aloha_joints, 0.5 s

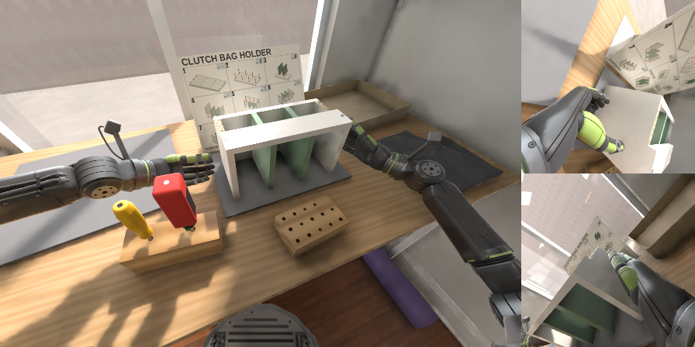R joints 22 50 -17 93 130 -40 17, 529 -211 110, 1 100 0, 100 -1 0, 29, tips 56 104 74, 27 143 97, 4 153 102, -18 145 98, -40 123 85. L joints 94 73 -107 126 68 -19 152, 469 139 105, 30 -95 -3, -58 -21 79, 79, tips 15 1 124, 21 -94 125, 3 -94 125, -12 -95 121, -28 -96 107. Torso joints 285. Base. Head 0 47. Camera 101 0 453, 68 0 -73, 0 -100 0
[1.638, 1.276, -1.863, 2.195, 1.184, -0.340, 2.653, 0.83, 0.015, 0.001, 0.124, 0.021, -0.094, 0.125, 0.003, -0.094, 0.125, -0.012, -0.095, 0.121, -0.028, -0.096, 0.107, 0.382, 0.869, -0.299, 1.626, 2.270, -0.699, 0.291, 0.30, 0.056, 0.104, 0.074, 0.027, 0.143, 0.097, 0.004, 0.153, 0.102, -0.018, 0.145, 0.098, -0.040, 0.123, 0.085, 0.285, 0.000, 0.000, 0.000, 0.001, 0.823]

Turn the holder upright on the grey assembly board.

[1.637, 1.232, -1.859, 2.160, 1.205, -0.336, 2.640, 0.82, 0.015, 0.001, 0.124, 0.021, -0.094, 0.125, 0.004, -0.094, 0.125, -0.012, -0.094, 0.121, -0.028, -0.096, 0.107, 0.371, 0.870, -0.315, 1.670, 2.247, -0.652, 0.314, 0.30, 0.056, 0.104, 0.074, 0.027, 0.143, 0.097, 0.004, 0.153, 0.102, -0.018, 0.144, 0.098, -0.040, 0.123, 0.085, 0.285, 0.000, 0.000, 0.000, -0.001, 0.822]
